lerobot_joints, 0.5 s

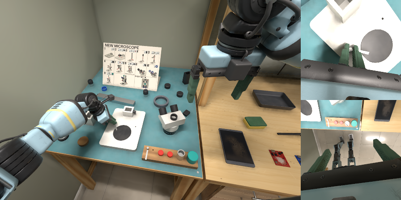R joints 107 42 -62 116 -75 115 -103, 386 -194 417, 0 0 -100, 0 -100 0, 110. L joints 72 16 -59 45 -107 65 127, 629 143 44, 14 -38 -91, -94 -33 0, 10. Torso joints 484. Base. Head -6 43. Camera 138 -8 652, 72 -7 -69, -10 -100 0
{"right_j1.pos": 107.1, "right_j2.pos": 42.3, "right_j3.pos": -62.4, "right_j4.pos": 115.6, "right_j5.pos": -75.5, "right_j6.pos": 114.8, "right_j7.pos": -103.2, "right_grip.pos": 100, "left_j1.pos": 72.4, "left_j2.pos": 16.0, "left_j3.pos": -59.4, "left_j4.pos": 44.9, "left_j5.pos": -106.8, "left_j6.pos": 64.9, "left_j7.pos": 126.9, "left_grip.pos": 9, "t1.pos": 484.3, "forward.pos": 0.0, "left.pos": 0.0, "turn_left.pos": 0.0, "pan.pos": -5.7, "tilt.pos": 43.4}

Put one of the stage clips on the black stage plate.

{"right_j1.pos": 107.2, "right_j2.pos": 42.3, "right_j3.pos": -62.5, "right_j4.pos": 115.5, "right_j5.pos": -75.5, "right_j6.pos": 114.8, "right_j7.pos": -103.3, "right_grip.pos": 100, "left_j1.pos": 72.2, "left_j2.pos": 15.4, "left_j3.pos": -59.3, "left_j4.pos": 43.6, "left_j5.pos": -106.7, "left_j6.pos": 64.3, "left_j7.pos": 126.0, "left_grip.pos": 20, "t1.pos": 484.1, "forward.pos": -0.1, "left.pos": 0.1, "turn_left.pos": 0.0, "pan.pos": -5.7, "tilt.pos": 43.4}
